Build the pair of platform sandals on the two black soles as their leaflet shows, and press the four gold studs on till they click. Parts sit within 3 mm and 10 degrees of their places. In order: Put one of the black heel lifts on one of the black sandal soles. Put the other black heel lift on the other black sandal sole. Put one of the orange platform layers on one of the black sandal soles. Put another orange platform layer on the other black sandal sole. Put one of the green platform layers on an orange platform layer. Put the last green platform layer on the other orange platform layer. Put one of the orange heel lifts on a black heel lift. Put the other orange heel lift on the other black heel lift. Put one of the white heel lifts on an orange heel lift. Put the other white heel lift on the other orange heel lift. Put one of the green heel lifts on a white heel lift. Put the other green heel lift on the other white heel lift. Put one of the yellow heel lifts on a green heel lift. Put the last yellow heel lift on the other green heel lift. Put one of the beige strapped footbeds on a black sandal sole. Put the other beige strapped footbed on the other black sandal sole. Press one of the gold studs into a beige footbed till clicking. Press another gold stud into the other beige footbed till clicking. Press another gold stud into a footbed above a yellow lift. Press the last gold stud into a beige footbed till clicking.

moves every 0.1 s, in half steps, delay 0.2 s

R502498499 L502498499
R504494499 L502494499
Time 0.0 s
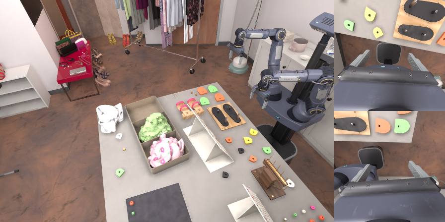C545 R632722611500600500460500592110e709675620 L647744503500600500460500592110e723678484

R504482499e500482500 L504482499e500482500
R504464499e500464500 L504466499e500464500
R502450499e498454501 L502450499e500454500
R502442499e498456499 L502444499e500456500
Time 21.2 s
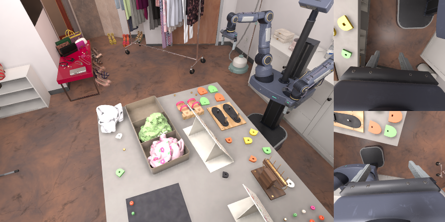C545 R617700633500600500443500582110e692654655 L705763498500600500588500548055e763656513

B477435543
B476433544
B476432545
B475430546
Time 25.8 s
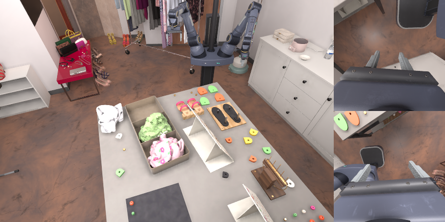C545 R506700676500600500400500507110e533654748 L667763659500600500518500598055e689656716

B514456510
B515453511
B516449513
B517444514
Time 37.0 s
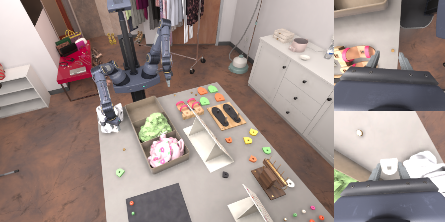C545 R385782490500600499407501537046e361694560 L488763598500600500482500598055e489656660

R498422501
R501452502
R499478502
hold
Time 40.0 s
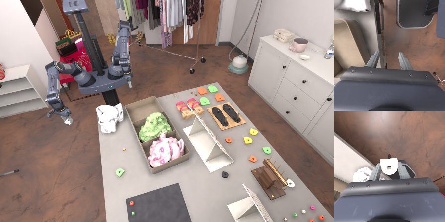C545 R299757495500600500407500537046e276686569 L403763603500600500481500598055e403656665

L496496501
L491488496497494505500
L482480488495484514500
L461486473491468527500
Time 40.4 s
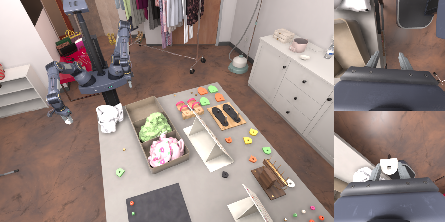C545 R299757495500600500407500537046e276686569 L402762603500600500481500598055e403656665

L441500458484454540540
L432512448477446546540
L431516445472444547540
L432516442467444545540
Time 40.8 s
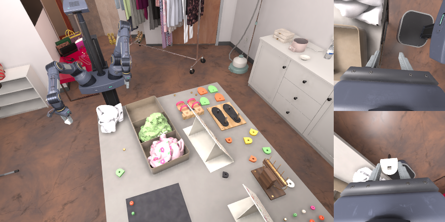C545 R300757495500600500407500537046e276686569 L395761598483598492461501592055e403656666

L438514442465446539540
L455512457471456529529
L472508473480470516500
L478506481484478511500
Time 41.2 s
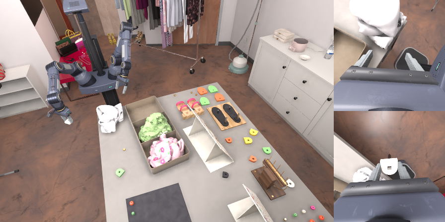C545 R300757495500600500407500537046e276686569 L379764584462582457425500566102e407658663

L479506483486480510500
L481508484486482510500
L483506484484482509500
L480508479480478510500e626632490
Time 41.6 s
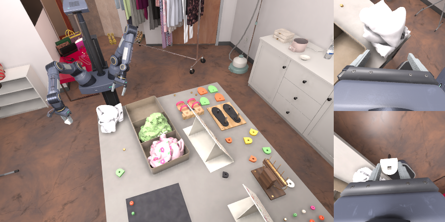C545 R300757495500600500407501537046e276686569 L375766580464573442415500552109e416664661

L477510471475474509500e615656464
L474512466472472510500e588660436
L474514466472470510500e553648415
L473532464471470508500e521650390
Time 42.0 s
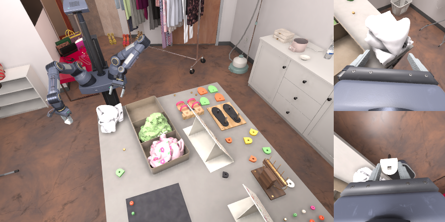C545 R300757495500600499407500537046e276686569 L371769574471561427407501537109e440688659

L470556459469470509500e495660371
L475572463474478505500e479650396
L484580473482490503500
L493580481490496501500
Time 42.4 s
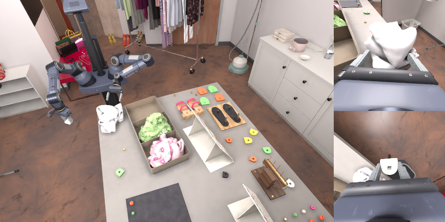C545 R300757495500600499407500537046e276686569 L365777566484542411402499517109e446721637

L496576485494498500500
L496560487496500499500
L499538490496502501500
L499520496
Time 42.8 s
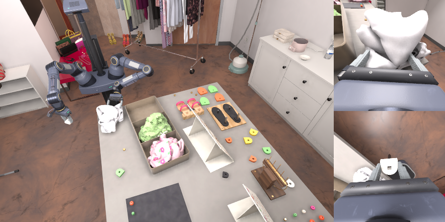C545 R300757495500600500407500537046e276686570 L363794561487536407401500514109e443744630

L500508500500500500500
hold
hold
hold
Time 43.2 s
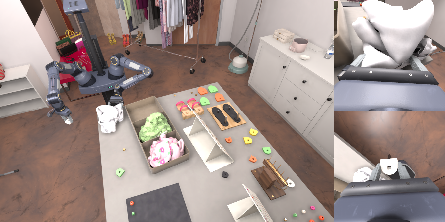C545 R300757495500600500407500537046e276686569 L363798560486534407401500514109e442749630

hold
L499498502
L497498503
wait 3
Le498490492
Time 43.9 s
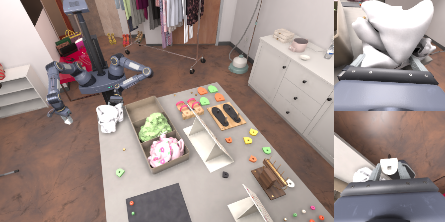C545 R300757495500600500407500537046e276686569 L363798560486534407401500514109e442749630

Le489460468
Le473430441
Le462416430
L498498501e454418432
Le445426436
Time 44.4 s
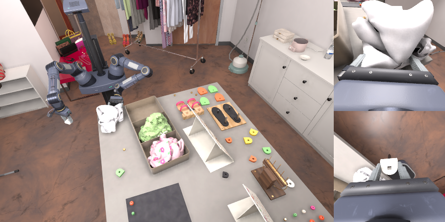C545 R300757495500600500407500537046e276686569 L363798560486534407401500514109e440741624

Le439426438
Le433436444
Le425438446
Le420444452
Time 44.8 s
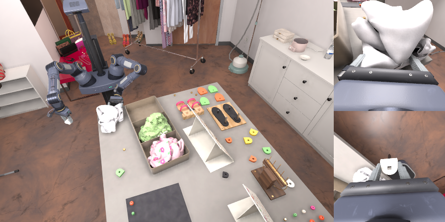C545 R300757495500600500407500537046e276686570 L363798560486534407401500515109e429725610

Le417448457
Le410454459
Le407460464
L501500502e404466468
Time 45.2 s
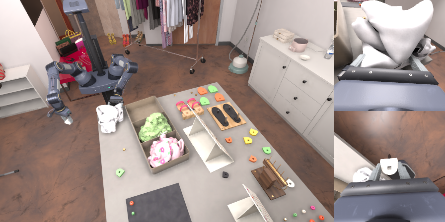C545 R300757495500600500407500537046e276686570 L363798560486534407401500515109e412713600

Le399472472
Le399478478
Le394484484
Le393490488
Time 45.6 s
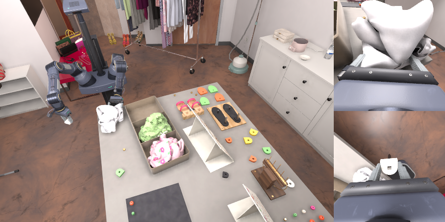C545 R299757495500600500407500537046e276686569 L363798560486534407401500515109e392706593

L498498501500496500500e398494493
L491498498499486498500e423498499
L484500494499472498500e440500502
L470500490499456498500e439498504
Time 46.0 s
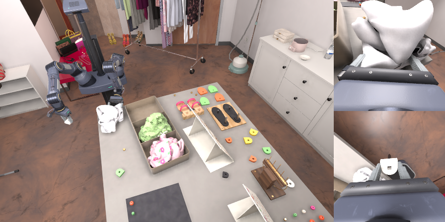C545 R299757495500600500407500537046e276686570 L363798560486534407401500515109e370703591

L461498488500442500500e438498507
L454498490500432500500e440504508
L452500492500428500500
L455500496500432500500
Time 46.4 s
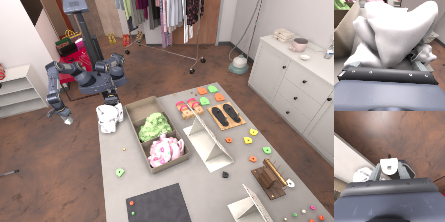C545 R299757495500600500407500537046e276686569 L358797558509534406400500491109e357703592

L462500498500442500500
L473500501502458501500
L484500502502476501500
R503498503 L495500504500488500500
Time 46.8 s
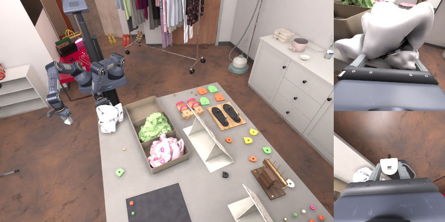C545 R299757495500600500407501537046e276686569 L347797556556533424419500441109e346707593

hold
L502498501
hold
hold
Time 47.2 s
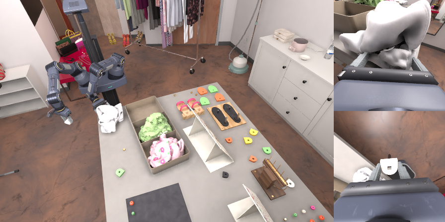C545 R299757495500600500407501537046e276686569 L345798556564534431427500432109e344709593

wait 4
L503500503
hold
hold
L501498502
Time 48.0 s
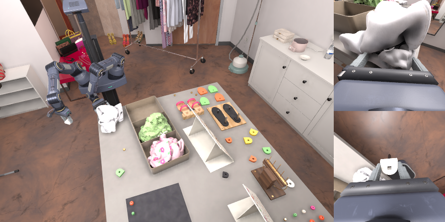C545 R299757495500600500407501537046e276686569 L345798556564534431427500432109e344709593

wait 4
L511492503500512500500
L524484504501528502500
L541472505501552502500
L550464509501570502500
L550464515502570501500e550434522
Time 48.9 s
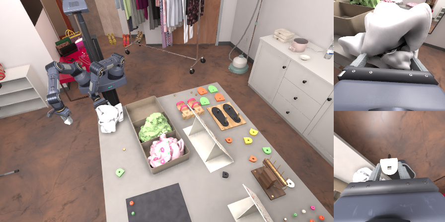C545 R299757495500600500407501537046e276686569 L347797556560534427423500437109e347705593

L547464518502566501500e540440524
L541456522504560501500e556440528
L538432533506552500500e584414549
L533412543513544501500e586380592
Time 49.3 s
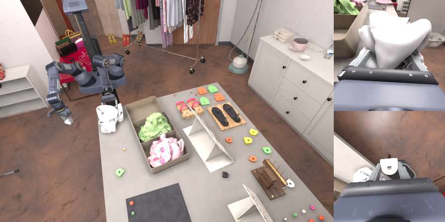C545 R300757495500600500407500537046e276686569 L358789558515536408401500484109e357692597

L519420538526524497500e548364634
L507436531538508494500e526372663
L501446525544502494500e526398669
L501460518548500495500
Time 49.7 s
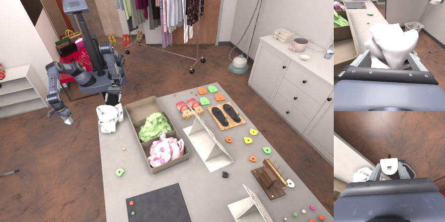C545 R300757495500600500407500537046e276686569 L365776564488543411401500513109e372669615

L503468512552498494500
L504472507552496494500
L519450486548486495500
L537424463543476496500
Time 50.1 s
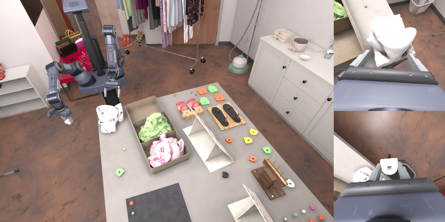C545 R300757495500600500407500537046e276686569 L365766569490570429401500514109e376653645

L549408443525466499500
L556408433508462500500
L558406426498460499500
L558406426495460497500
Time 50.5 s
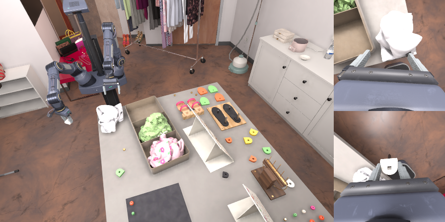C545 R300757495500600500407500537046e276686569 L371753564499589454400500502109e373651651

L558406426495458497500
L559410428496460499500
L558408426496460499500
L559408428495460497500
